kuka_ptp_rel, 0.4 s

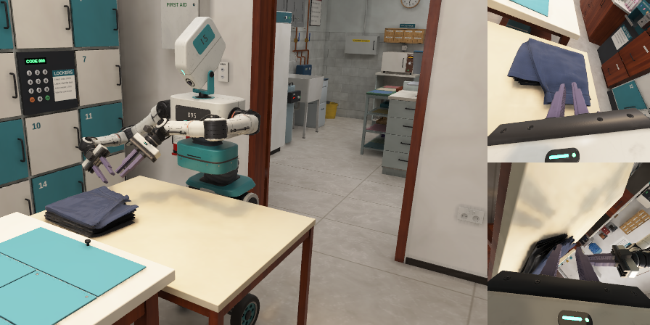R joints 0 57 -1 101 -58 68 158, 436 -235 88, 27 90 -35, -49 44 75, 36. L joints 96 13 -98 115 -138 76 130, 496 -79 154, 70 -30 -65, 9 -86 50, 16. Torso joints 309. Base. Camera 1635 1294 725, -79 -54 -29, -57 82 3

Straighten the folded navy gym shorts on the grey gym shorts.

R: PTP_REL {A1 3.40, A2 1.28, A3 -3.85, A4 -3.18, A5 1.73, A6 -0.43, A7 10.36}
L: PTP_REL {A1 4.98, A2 -4.68, A3 -1.28, A4 -2.88, A5 5.78, A6 3.92, A7 -6.47}
SET_torso({t1 -1.7})
